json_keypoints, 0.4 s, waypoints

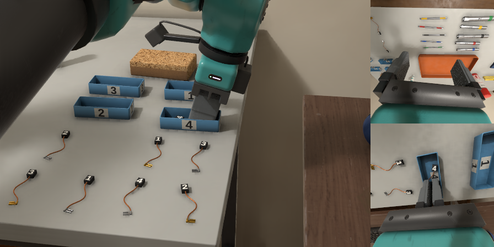R 793 -195 22, -5 26 -97, 98 19 0, 6. L 539 241 245, 0 0 -100, 0 100 0, 94. Camera 75 -432 432, 82 30 -49, 34 -94 -2
{"right": {"points": [798.0, -226.5, 138.0, 779.8, -198.0, 22.1, 805.3, -193.0, 22.3]}, "left": {"points": [539.1, 241.1, 364.7, 539.2, 298.1, 244.7, 539.1, 184.1, 244.7]}}

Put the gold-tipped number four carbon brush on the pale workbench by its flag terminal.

{"right": {"points": [798.1, -226.2, 132.3, 779.0, -197.9, 16.4, 806.5, -192.6, 16.6]}}
